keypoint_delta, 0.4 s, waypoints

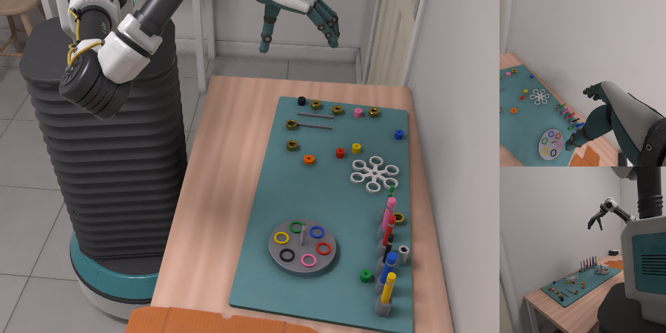R 84 518 860, 15 99 -4, 99 -14 8, 96, tips 15 -12 123, 21 106 124, 4 106 125, -13 107 122, -28 104 102. Base. Camera 970, 0 69 72, 100 0 0

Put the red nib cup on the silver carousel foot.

R608620530507502517506495484 B500500500
